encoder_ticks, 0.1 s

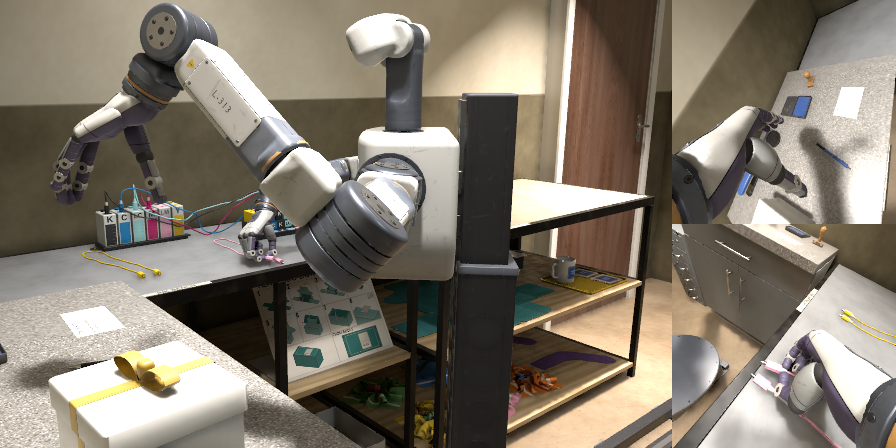R joints 37 82 -48 114 114 -58 -32, 400 -288 5, -26 18 -95, 57 82 0, 0, tips 17 36 105, 19 54 107, 6 44 73, -10 40 65, -21 39 59. L joints 98 88 -53 108 91 -98 20, 421 460 315, 0 0 -100, -100 0 0, 96, tips 15 12 123, 21 -106 124, 4 -106 125, -13 -107 122, -28 -104 102. Torso joints 575. Base. Camera 38 1239 458, 11 -97 -22, -99 -12 0
2466,2977,1498,3342,3348,1389,1689,0,17,36,105,19,54,107,6,44,73,-10,40,65,-21,39,59,3159,3044,1446,3273,3086,935,2275,96,15,12,123,21,-106,124,4,-106,125,-13,-107,122,-28,-104,102,575,0,0,2048

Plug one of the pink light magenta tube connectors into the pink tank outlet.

2481,2985,1513,3351,3358,1369,1705,0,18,40,104,20,50,105,6,44,70,-10,40,62,-20,39,56,3159,3043,1446,3273,3085,935,2275,96,15,12,123,21,-106,124,4,-106,125,-13,-107,122,-28,-104,102,575,0,0,2048
